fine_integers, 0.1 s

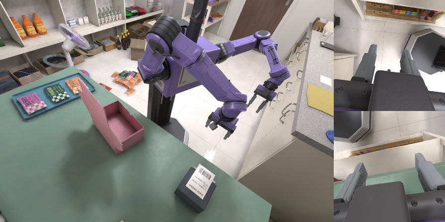R 445 -86 923, -5 13 -99, 95 31 0, 88. L 442 201 935, 14 -52 -84, -96 -27 0, 44. Base. Camera 621 -584 1502, -50 45 -74, 55 83 14
44450,-8620,92298,-17789,-24485,-1183,8827,44196,20080,93457,21672,-16444,6368,4399,0,0,0

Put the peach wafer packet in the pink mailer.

44523,-8728,92277,-17788,-24481,-1192,8827,44243,19990,93417,21676,-16444,6366,4399,-1,-1,-1182
